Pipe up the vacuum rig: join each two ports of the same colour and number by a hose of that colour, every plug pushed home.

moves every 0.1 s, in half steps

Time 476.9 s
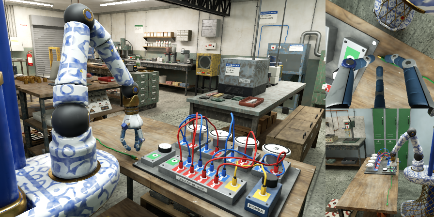C516 R471610487508599491427512567028t500478647i519511647m481511647e429482459

R483546528502496498500
R492532513
R496516501
hold
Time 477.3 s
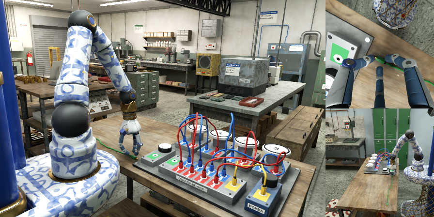C516 R469616489509599492426512566028t500478647i519511647m481511647e429486466

hold
hold
R503504505
R505508509500498500500
R505514509
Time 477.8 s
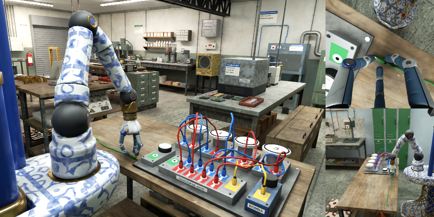C516 R470617490509599492426512566028t500478647i519511647m481511647e429486468

R505516507502498500500
R503518505502498500500
R502518502500498500500
R500514502
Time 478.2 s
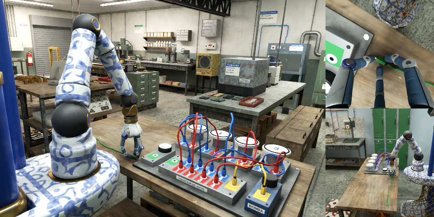C516 R470621491509599492425511565028t500478647i519511647m481511647e431489471

R500512500
R500508500
R500506500
hold
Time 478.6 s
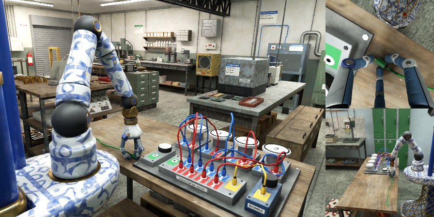C516 R470622491509599492425512565028t500477647i519511647m482511647e432489472

hold
Ri496497500m505497500
R500502500
Ri496497500
Ri495497500m505497500
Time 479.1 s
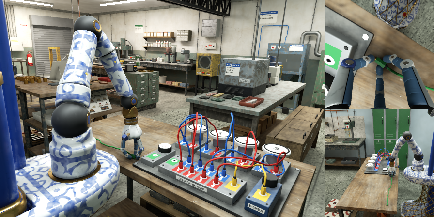C516 R470622491509599492425512565022t500478647i516509647m485508647e432489472

Ri495498500m503498500
Rt500501500i498499499m502499499
Rt500504499i496498497m505497497
R500502500498500500500
R496502501490500488500
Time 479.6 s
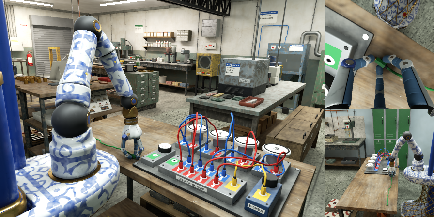C516 R470622491509599492425512565020t500478647i514508646m486508647e431490472

R493500503480500476500
R491500505469498465500e371560548
R493500505462500457500m504499498e350586548
R493498507461500453500
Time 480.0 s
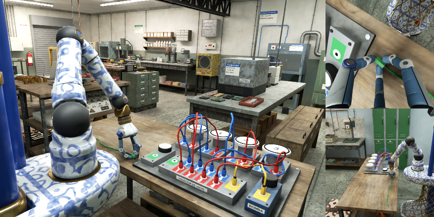C516 R470622492530591473431541559018t500479646i515507646m487506646e408501481

R495498507461500453500
R495500505466498458500
R495502503473500467500
R498500502485500479500i496499499
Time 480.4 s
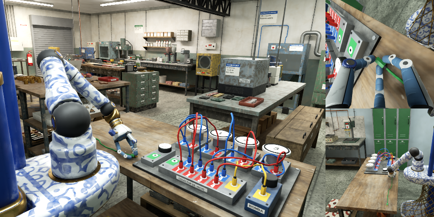C516 R469621492554570453447572545018t500480646i514507646m487507646e388521486

Rm504500499
R500500500498500500500m504499498
hold
hold
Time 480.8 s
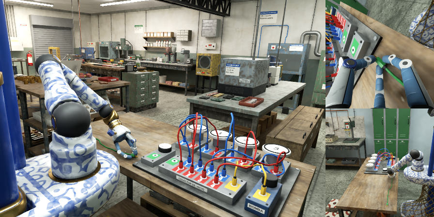C516 R469621493557566451450575543017t500481646i514507646m487507646e386524486

R500496498t500502499i494498497m505498498
R500494498t500507497i488494494m511494495e494500497
R500488500t500512494i482491489m517491490
R500482500m518491489
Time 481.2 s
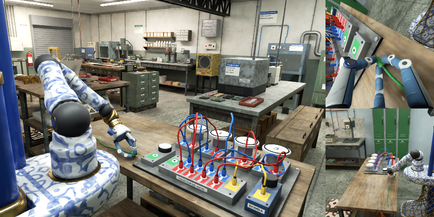C516 R469620492557566451450575543012t500484644i513505645m488504645e386524486

R500476500t500508496i483493490m518493489
R500476500
R500484500
Rm519494490
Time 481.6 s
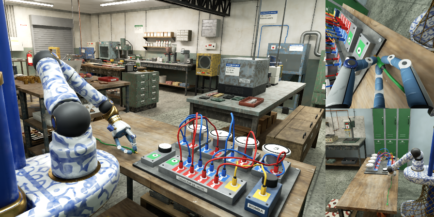C516 R469615492557566451450575543011t500485644i512505645m488504645e386520484

hold
Rt500507497i482494490m519494489
R502498498t500509495i479492487m522492486
R505490497t500514493i474489483m527489481
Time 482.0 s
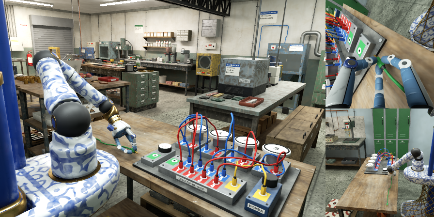C516 R469615492557566451450575543011t500485644i512505645m489504645e386520484

R507480495t500514492i473489482m527489480
R510466487505506505500m527489480
R515456480510512512500m528489480
R522450477515522519500t500513493e554430480
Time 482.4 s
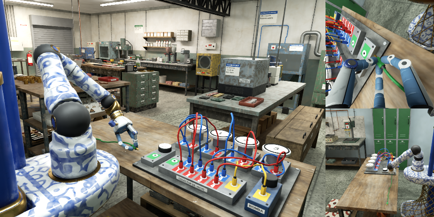C516 R471609490552570451449571548010t500486643i512505645m489504645e390513481

R526448476518530525500e574424480
R528450478524536528500i473490481e587424476
R530454477525538531500e592428470
R530458479526540529500
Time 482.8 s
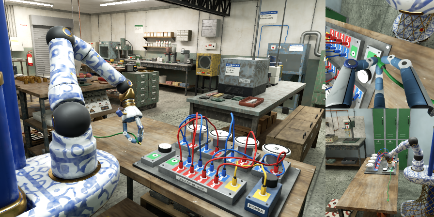C516 R476599485525586455451551570010t500486643i512505645m489504645e407497476

R529458482528542527500
R531460483531542523500i472490481m528490479
R533462481531542521500
R533466481532542517500t500512494
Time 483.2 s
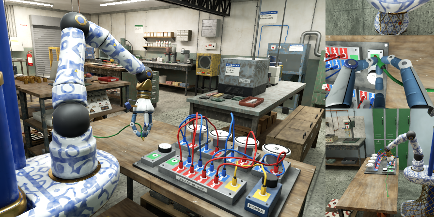C516 R482591481497596472469526591010t500486643i512505645m489505645e423486467

R537466484534542514500m529489479e549468449
R539468482537542508500e540470444
R542472480538542502500
R546478481539540496500
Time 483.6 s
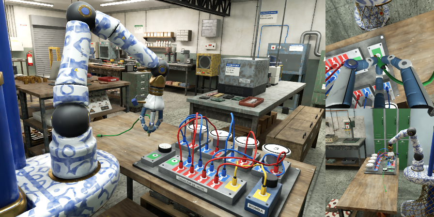C516 R490585478486599501498499600010t500486643i512505645m490505645e433480455

R550484482540536490500
R552496480541534486500
R552508478541532482500
R553524476542530479500t500511494i471491481m529489478
